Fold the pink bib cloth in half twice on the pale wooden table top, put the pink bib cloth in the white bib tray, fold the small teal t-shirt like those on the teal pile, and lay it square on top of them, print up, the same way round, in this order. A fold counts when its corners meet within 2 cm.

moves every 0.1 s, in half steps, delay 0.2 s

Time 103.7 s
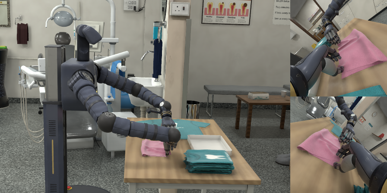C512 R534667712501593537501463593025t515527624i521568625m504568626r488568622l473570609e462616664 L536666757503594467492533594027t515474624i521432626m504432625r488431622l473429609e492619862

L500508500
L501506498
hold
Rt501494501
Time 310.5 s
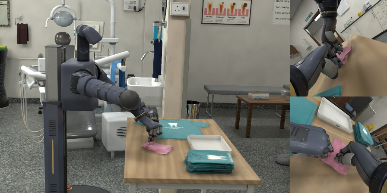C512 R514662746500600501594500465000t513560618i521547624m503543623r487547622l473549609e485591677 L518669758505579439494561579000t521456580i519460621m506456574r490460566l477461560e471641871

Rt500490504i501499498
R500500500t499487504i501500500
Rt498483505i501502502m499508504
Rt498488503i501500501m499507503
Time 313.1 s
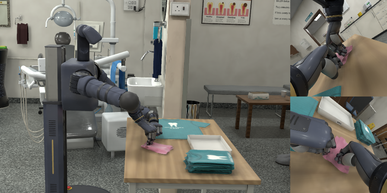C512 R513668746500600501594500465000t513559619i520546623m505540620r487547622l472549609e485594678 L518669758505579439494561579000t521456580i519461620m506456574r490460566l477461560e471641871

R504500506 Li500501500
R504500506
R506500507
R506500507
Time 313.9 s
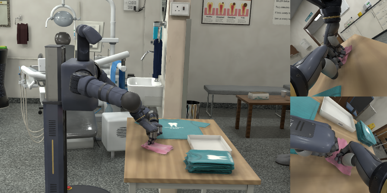C512 R514668748500600500594500465000t513559619i520546623m505540620r487547622l472549609e487595680 L518669758505579439494561579000t521456580i519461621m506456574r490460566l477461560e471641871

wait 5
Li500501500
hold
hold
hold
hold
Li500499500
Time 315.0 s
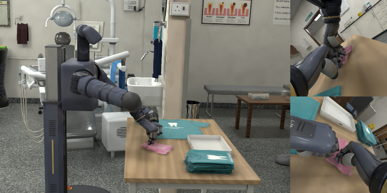C512 R515668749500600501594500465000t513559619i520546623m505540620r487547622l472549609e487595680 L518669758505579439494561579000t521456580i519460621m506456574r490460566l477461560e471641871

Li499499500
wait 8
Li500501500
hold
hold
hold
R500498500
R500494500 Li500499500
R500490500
R500488500 Li499499500
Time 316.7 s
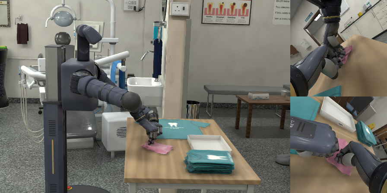C512 R515667749500600501594500465000t513559618i520546623m505540620r487547622l472549609e487595680 L518669758505579439494561579000t521456580i519460621m506456574r490460566l477461560e471641871

R501486498
R500486496e500486500
R500486496
R500486494
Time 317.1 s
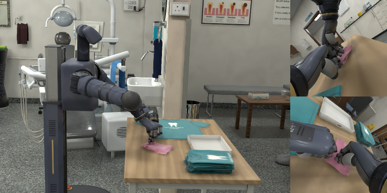C512 R515664748500600500594500465000t513559618i520546623m505540620r487547622l472549609e487593680 L518669758505579439494561579000t521456580i519459621m506456574r490460566l477461560e471641871

R499486493t503498501i500497498m499507503r500504500l500503500
R497488492t503495503i501499499m499508504l500504500 Li500501500
R499492493t502493504i501500498m498509503
R500494496t501492504
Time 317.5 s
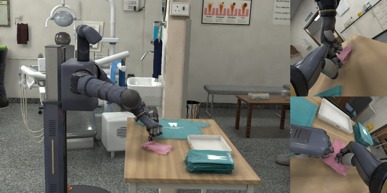C512 R514661747500600501594500465000t513559619i521547623m505541620r487550622l473551609e486591678 L518669758505579439494561579000t521456580i519459621m506456574r490460566l477461560e471641871

Rt500486506i501503499m498509503
Rt500487506
Rt499487506i501502501m498508504
Rt499486505i501502502 Li499500500
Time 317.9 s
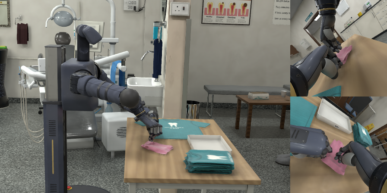C512 R514661746500600501594500465000t514559620i523548622m504544620r487551622l472553609e485590677 L518669758505579439494561579000t521456580i519460621m506456574r490460566l477461560e471641871

Rt498485505i501502502 Li500499500
Rt498485505
Rt497485505i501502501m498507504 Li499499500
Ri502502501
Rt497485504
Rm499507503
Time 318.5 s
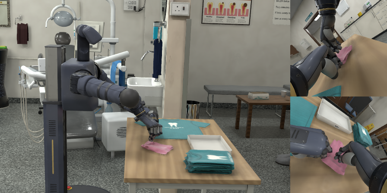C512 R514661746500600501594500465000t514558621i524549623m504545620r487551622l472553609e485590677 L518669758505579439494561579000t521456580i518459621m506456574r490460566l477461560e471641871

Rt496485504m499507503 Li500501500
Rt496489503i501501501m499506502
R501498498498498499500t495486504i501502501m499508503r500503500l499503501 L500498500
R500492494498494499500t495472506i503515504m498521505r499513501l496515502 L500492500i500501499
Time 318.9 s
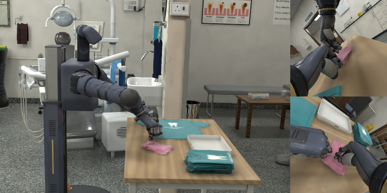C512 R514661746500600501594500465000t515557620i525549623m504546621r487551622l472553609e485590677 L518669758505579439494561579000t521456580i518459621m506456574r490460566l477461560e471641871

R502486490500488500500t494460506i503531503m497535505r499530501l498526501 L499486502
R503482486499484497500t494456505i503534502m499537503r500531500l501525500 L499482502i499496502
R507482483500480496500t499470499i500521499m501518499l502517499 L502482501i498493504
R509484482500476496500t502485498i498512498m502510499l502511498 L504484502i499493503
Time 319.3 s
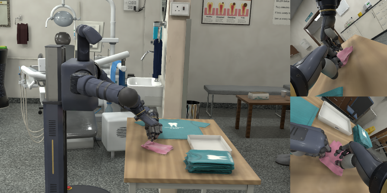C512 R515658744501600500596499473038t510522626i528575627m501577625r486577623l470576611e483588674 L518666758505579439494561579000t521456580i519459621m506456574r490460566l477461560e472639872

R514488482500476494500t503493499i498505499l501507498 L506486502i500497501
R518490482500476494500i497503500e466486467 L507486503
R521490480500474494500t502499500i496501500e465484469 L509488504
R523492481500474494500t502501500m501500501 L512490503
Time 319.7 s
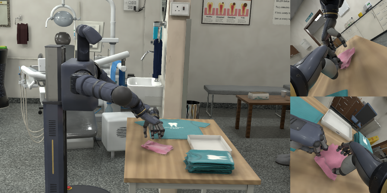C512 R518655740506600500599494491064t512507625i526586625m503586624r487586622l472588609e475585666 L519663759505579439494561579000t521456580i518454624m506456574r490460566l477461560e474638872

R524492484500474494500 L514492503
R524494484500474494500i499499500 L514492502
R525496486501476492500t501500500 L516494502
R524498488501476492500i499499500 L514496502
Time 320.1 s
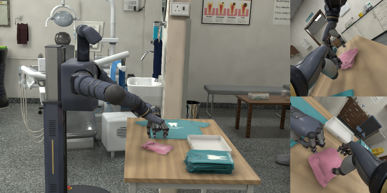C512 R524654737510599502599490511064t514508625i523586625m504586625r487586622l472588609e468583660 L522661759505579439494561579000t521456580i518454624m506456574r490460566l477461560e475637872

R522498489500474494500t501500500i499500500 L513498499
R519500490502474494500i499500500 L513498499502498501500
R521500491504476495500 L513498499504496500500
R521500491504476495500e486490492 L514500497506496500500
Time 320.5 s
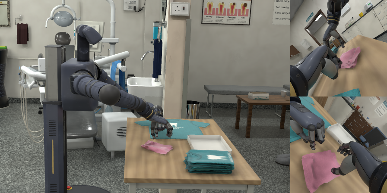C512 R529653734514599505594485530063t514508625i521586625m504586625r487586622l472588609e463583657 L525661759505579439494561579000t521456580i518454624m506456574r490460566l477461560e476636871

R520500493504474495500e490488494 L514500497506496500500
R518502492504474495500e494488498 L514500497
R518504492505474493500e501486503 L515500495504496500500
R518504492505474493500e503486503 L514500493506496500500
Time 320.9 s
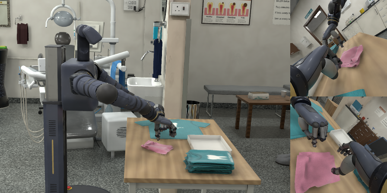C512 R533653733516598511586480547063t515508625i521586625m504586625r487586622l472588609e461580656 L528661759506582442491558581000t521456580i518454624m506456574r490460566l477461560e479633870

R520504493504476495500e511482509 L516500493506496502500
R519504497504476495500e523462518 L516500493506498502500
R519502497504478495500 L513500495504498500500
R517502496502486494500 L509500495503498499500
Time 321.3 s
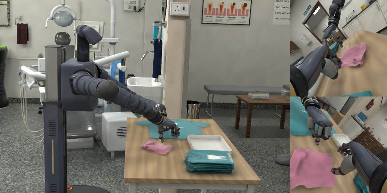C512 R537655732518597517574475562063t515508625i521586625m504586625r487586622l472588609e463575658 L532661757507584446489554583000t521456580i518454624m506456574r490460566l477461560e482631868

R510502497502490496500 L508500497503498499500
R505502498503490499500e513488512 L506500496
R508500497501490498500 L506500496502498501500
R508506497501486498500e504514500 L506500496502498501500
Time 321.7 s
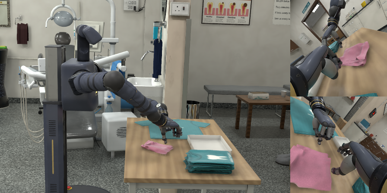C512 R540655731519596521567472569063t515508625i521586625m504586625r487586622l472588609e468567663 L534661756508585448488553584000t521456580i518454624m506456574r490460566l477461560e484630866

R510508497501484498500 L510500496504498502500
R512508498501484498500 L511502494
R509504499503486497500 L509502495503498499500
R506502500
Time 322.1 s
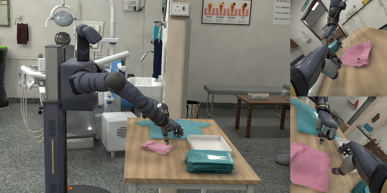C512 R542656731518595524558470576063t515508625i521586625m504586625r487586622l472588609e471569664 L536661755507586450486551585000t521456580i518454624m506456574r490460566l477461560e485628864

R503502499500498500500 L501498498
hold
R500498500
hold
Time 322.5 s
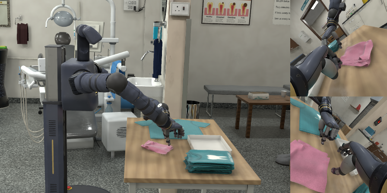C512 R543657731518595525555469577063t515508625i521586625m504586625r487586622l472588609e471570664 L536661755508587451486550585000t521456580i518454624m506456574r490460566l477461560e486628864

Rt505503500i500503500
Rt531519499i501516498m500511501r500505500
Rt552544486i503539487m500533499r499517500l498507498
Rt550565468i505548477m500554487r498536493l493518492
Rt520573455i504539476m500549481r496549480l490526485
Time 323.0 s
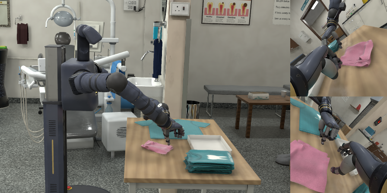C512 R543656731518595525555469577062t533517625i522595625m504592626r487588622l472588609e471570664 L536661755508586451486550585000t521456580i518454624m506456574r490460566l477461560e486628864

Rt490559460r496541476l491524483
Rt482533477i501508492l494518483
Rt492509494i499499501m500502498r499507493
Rt496494506i494478518m500478513r500493506l499502497
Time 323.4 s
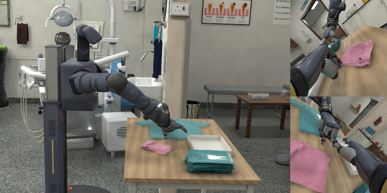C512 R543656731518595525555469577032t566597577i526641600m504647609r483641602l462617593e471570664 L536661755508586451486550585000t521456580i518454624m506456574r490460566l477461560e486628864

Rt494479513i491445530m500431514r502451522l502481512
Rt483466512i492419523m501403481r506409502l510439511
Rt471456502i497427508m502422455r507409464l516422483
Rt472462494i501457498m502464454r505445451l512442461
